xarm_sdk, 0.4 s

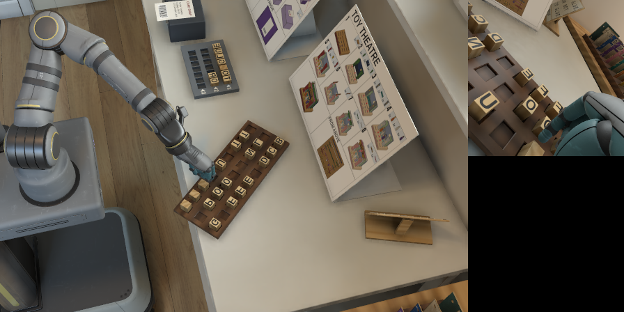R 432 -90 50, 1 1 -100, 68 -73 0, 14, tips 13 21 104, 13 59 105, 5 37 62. Base. Camera 290 -796 1255, 16 52 -84, 97 -26 3
arm.set_servo_cartesian([431.9, -89.7, 50.2, -179.9, -0.6, 42.7])
arm.set_gripper_position(151)
arm.move_thumb(12.9, 20.8, 104.1)
arm.move_index(12.9, 58.8, 105.0)
arm.move_middle(5.1, 36.7, 62.1)
base.move(0.0, 0.0, 0.0)

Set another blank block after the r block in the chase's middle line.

arm.set_servo_cartesian([429.6, -96.7, 47.7, -179.9, -0.3, 41.5])
arm.set_gripper_position(148)
arm.move_thumb(13.0, 20.5, 104.1)
arm.move_index(12.8, 58.6, 105.0)
arm.move_middle(5.1, 36.3, 61.9)
